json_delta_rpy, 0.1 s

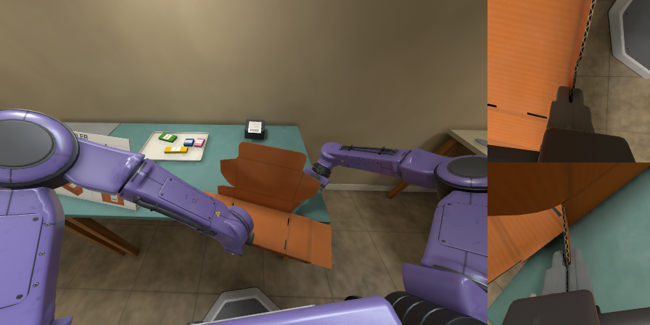R 447 -284 59, -43 55 -72, 79 61 -1, 6. L 317 -21 66, 18 -8 -98, -90 38 -20, 3. Base. Camera 130 -10 638, 68 -8 -72, -12 -99 0

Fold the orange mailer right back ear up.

{"right": {"position": {"x": 10.8, "y": 7.5, "z": 3.6}, "rotation": {"roll": -3.3, "pitch": -5.0, "yaw": 7.1}, "grip": 0.00}, "left": {"position": {"x": 5.4, "y": -2.6, "z": -1.6}, "rotation": {"roll": -1.2, "pitch": -3.3, "yaw": 1.5}, "grip": 0.01}}
